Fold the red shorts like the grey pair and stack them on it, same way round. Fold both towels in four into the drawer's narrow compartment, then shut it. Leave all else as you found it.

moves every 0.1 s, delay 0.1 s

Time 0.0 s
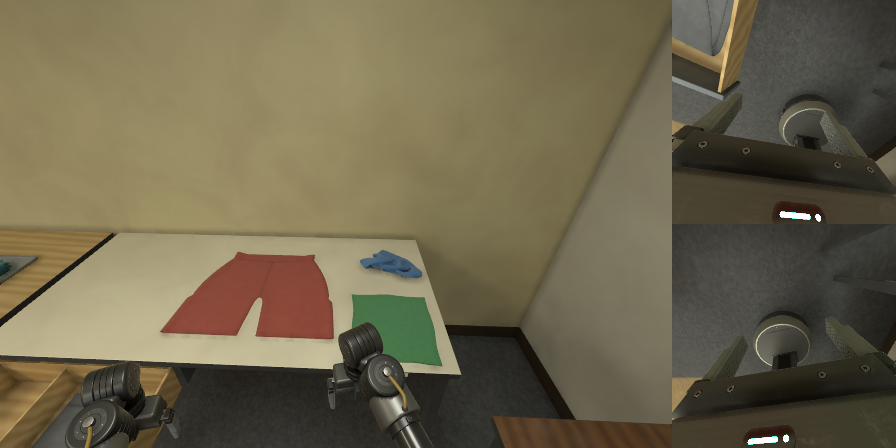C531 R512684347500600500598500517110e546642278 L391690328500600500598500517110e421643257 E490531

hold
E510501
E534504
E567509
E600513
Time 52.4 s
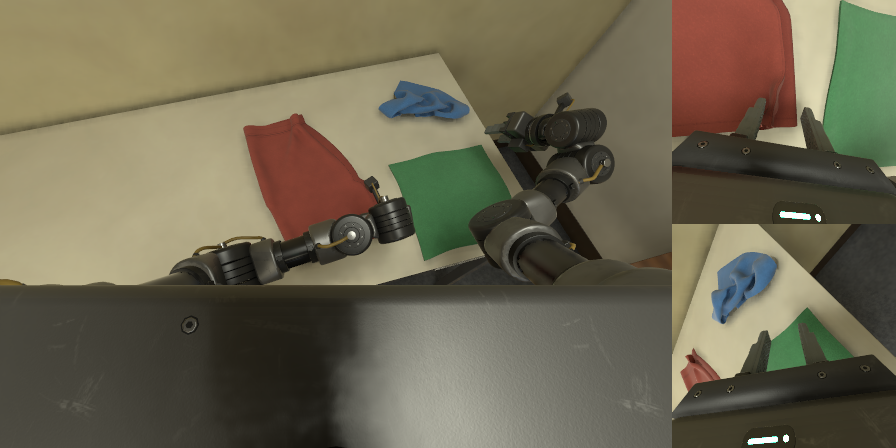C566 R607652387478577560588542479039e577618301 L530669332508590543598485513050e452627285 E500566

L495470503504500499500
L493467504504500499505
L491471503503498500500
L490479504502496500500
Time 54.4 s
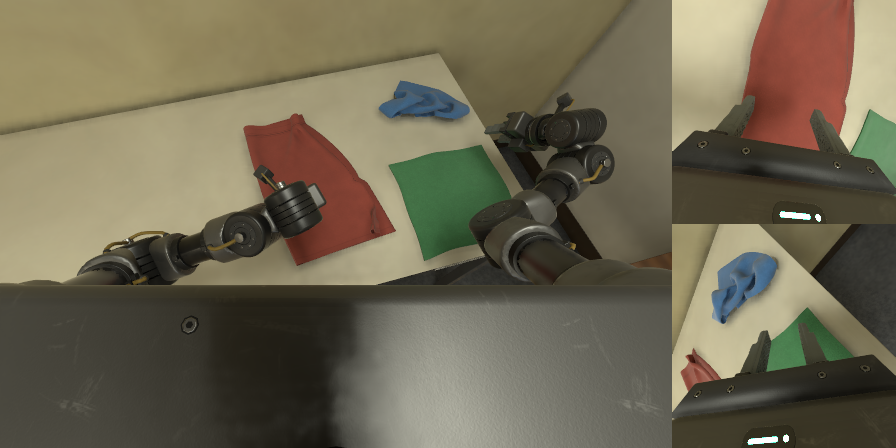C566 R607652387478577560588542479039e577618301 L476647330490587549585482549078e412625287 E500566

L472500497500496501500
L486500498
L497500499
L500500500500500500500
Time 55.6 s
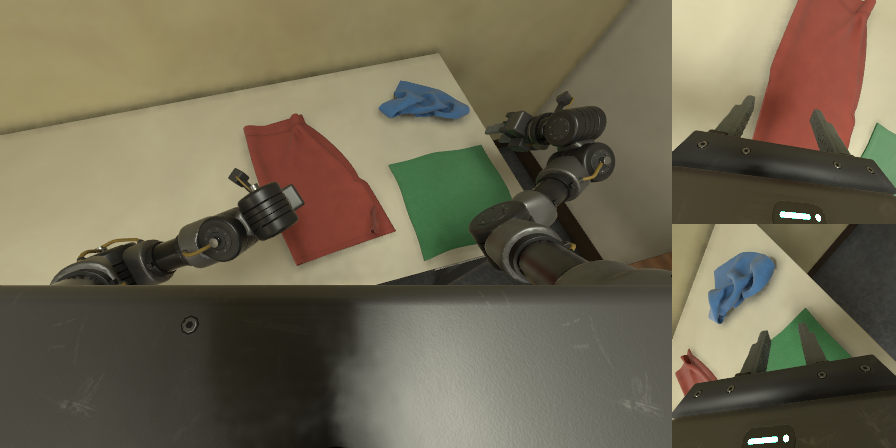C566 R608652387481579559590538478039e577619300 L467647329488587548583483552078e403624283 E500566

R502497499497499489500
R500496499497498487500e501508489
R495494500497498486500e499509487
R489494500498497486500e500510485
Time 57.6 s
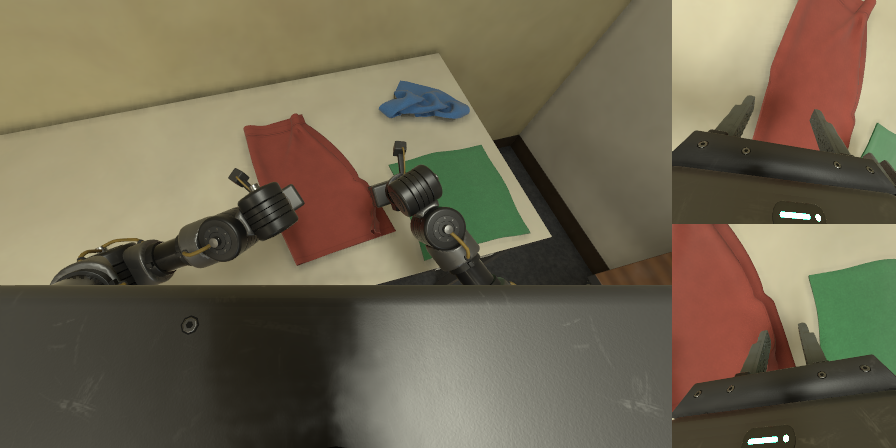C566 R528657345489584552595492532039e581636261 L467647329488587548583483552078e403624283 E500566

R470505459496492504500e497503483
R478504468496494503500e497502486
R485503477497496502500e497502490
R492501487e497501494
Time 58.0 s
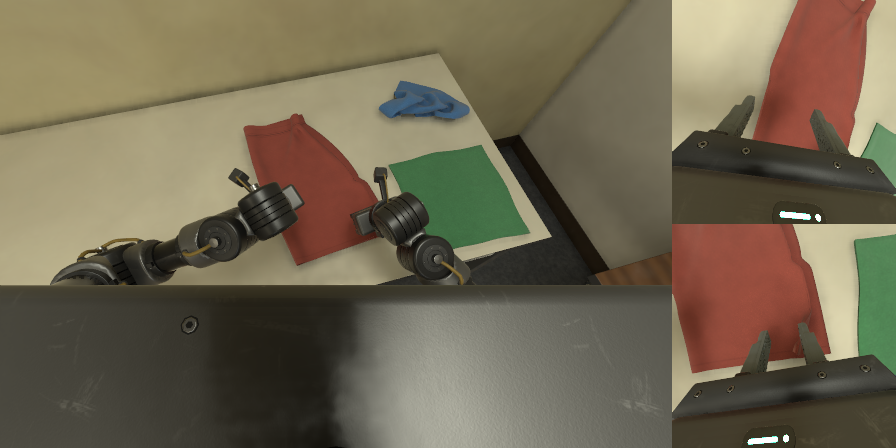C566 R517659330481586547591498541039e582637255 L467647329488587548583483552078e403624283 E500566

R496501495e498501497
Re498500499
Re498500499
Re499500499
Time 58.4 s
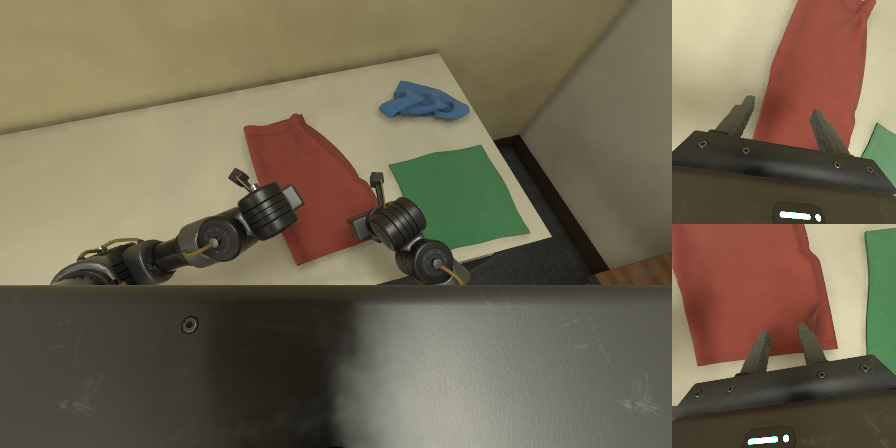C566 R516660328480587546591499542039e581637254 L467647329488587548583483552078e403624283 E500566

Re499500500
Re499500500
R500500500500500500496 L500500500500500500496
R500501500 L498500506500501501500
R500502499500500500491 L496500515500502501489
R499503499 L494500523501504502500
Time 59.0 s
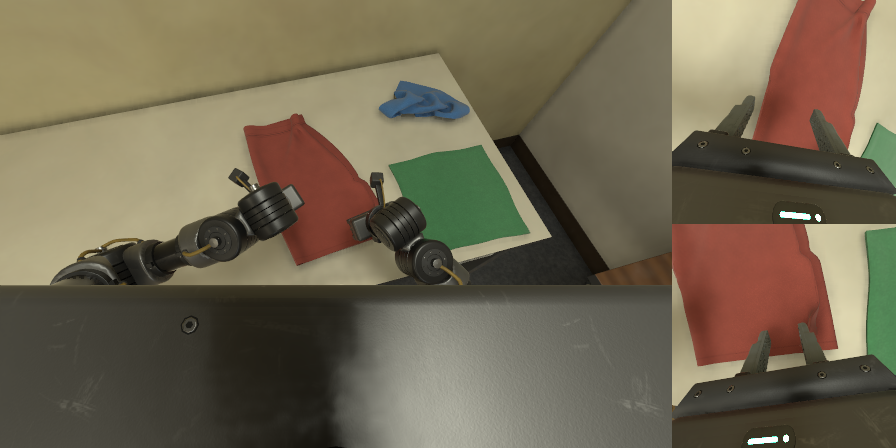C566 R516660328480587546591499542036e581638254 L466647330487587548584483552074e403624283 E500566

R499504499500500501494 L494501527501505502492
R499504499 L493501530501505503500
R499504498500500500493 L493501532501505503491
R499504499500500500500 L492501534502506503500
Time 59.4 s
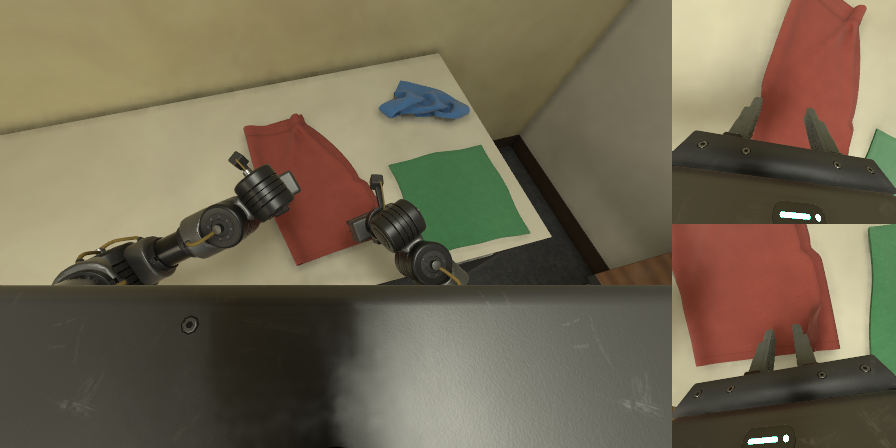C566 R516661328479586546591500542024e581638252 L464648340488586549587485547059e404624282 E500566

R499505500500500500493 L492503536502506503490
R499506499 L491504537501506504500
R499505499500500500496 L491504537501507504490
R500506498 L491504539502507504500
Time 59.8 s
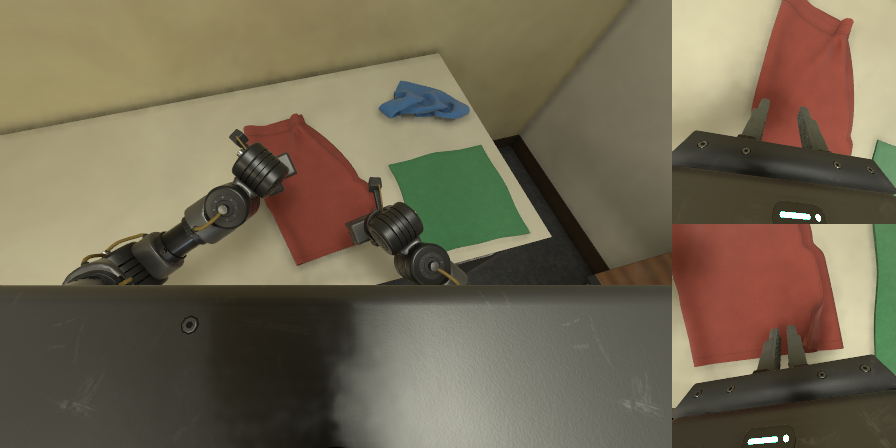C566 R515663327479586546591500542010e582638253 L461649354488585552591489540040e407626283 E500566

R499506499500500500495 L492505539502507504489
R500506499 L492505540502507504500
R500506500 L493506541502508504490
R500506499 L493506541502508504500
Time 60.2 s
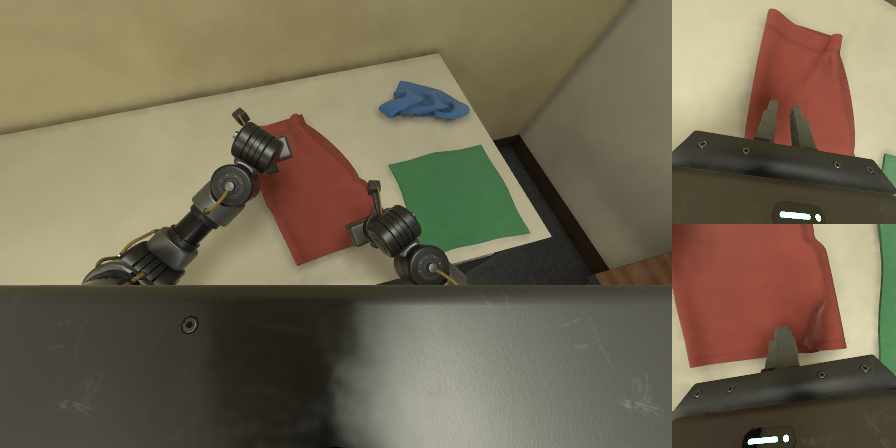C566 R515666327479587546591500541000e583637252 L457651369488583554595493531019e414627284 E500566

R500506499 L493506540502508504492
R500506499 L493507539502508504500
R500506499 L493507540502508504500
R500506499 L494508541503508503500
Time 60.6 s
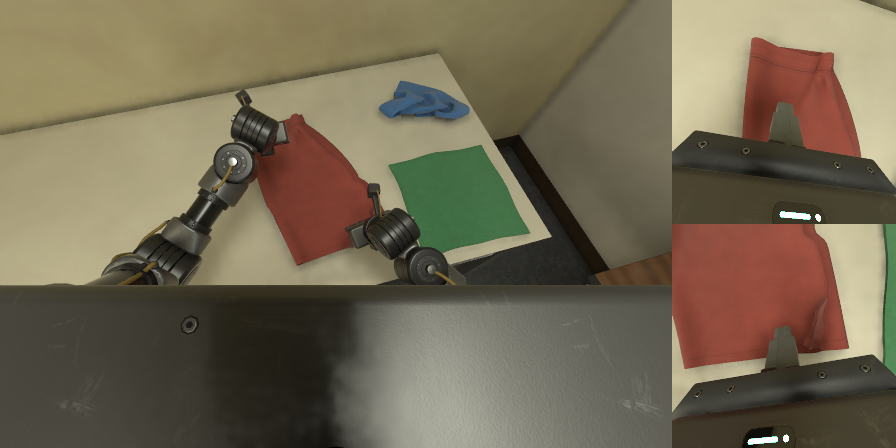C566 R515668327479587546591500541000e583637251 L454654385490582557598498520000e422627288 E500566

R501506499 L495509543504509502500
R501506499 L498511543504510500500
R500506499 L499511542505511500500
R500505500 L502513539505510500500
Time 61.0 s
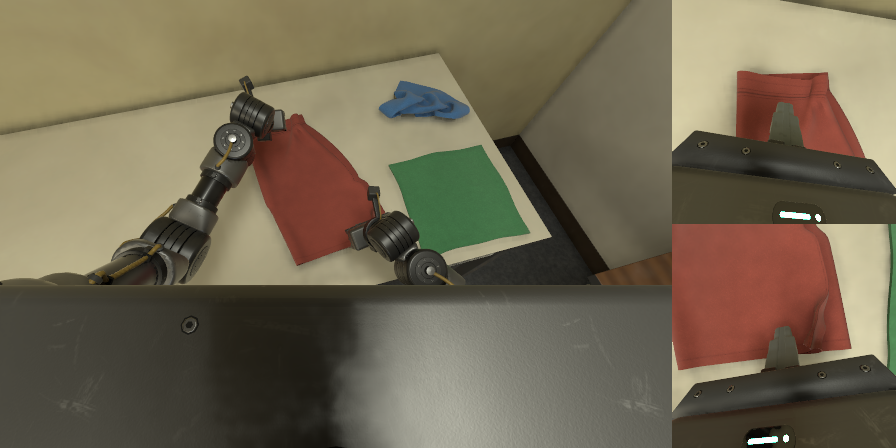C566 R515670326479587546591500541000e583637250 L452657401494579561600500509000e427622296 E500566

R500505500 L503515534504509500500
R501504500 L506515525504509499500
R502504500 L508515517504508499500
R502503501 L509516509503506500500
